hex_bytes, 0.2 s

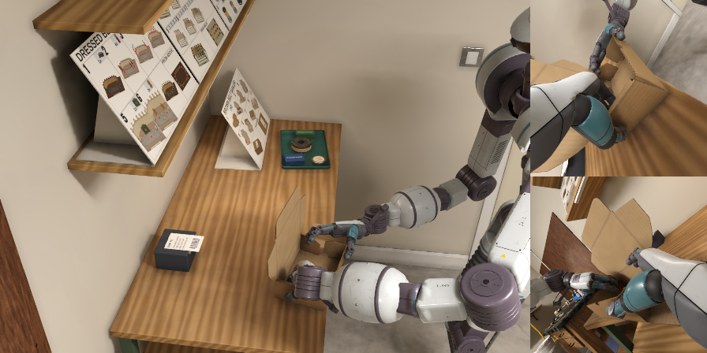R 235 1251 1376, -20 11 -97, -96 -24 16, 105, tips 26 35 157, 30 158 132, 9 164 129. L 74 1268 1226, -45 86 25, -35 9 -93, 22, tips 21 -39 152, 30 -84 154, 6 -77 154. Base. Camera 2149, 0 57 82, 100 0 0

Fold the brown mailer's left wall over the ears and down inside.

80080080080080080023980080080080080080080080080081380F81B7F083B801CA28048327FE8007ED7FE7F37F780B800800800
